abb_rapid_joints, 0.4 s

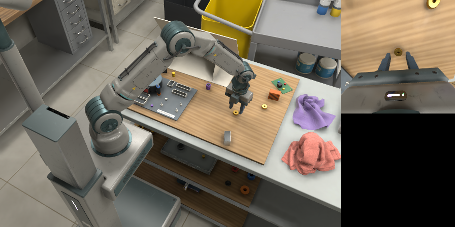R joints 34 48 -9 89 10 44 -37, 498 -370 52, 0 0 -100, -18 -98 0, 42. Torso joints 524. Base. Camera -474 -606 1180, 55 33 -77, 48 -88 -3
MoveAbsJ [34.1,47.7,-9.0,89.3,9.7,43.6,-36.7], vmax, fine, tool0;
g_MoveTo 42.2;
Set_torso [524.1];
Set_base [0.0,0.0,0.0];

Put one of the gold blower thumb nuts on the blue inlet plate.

MoveAbsJ [34.4,50.3,-8.5,89.1,10.0,41.2,-36.8], vmax, fine, tool0;
Set_base [0.2,0.0,0.0];
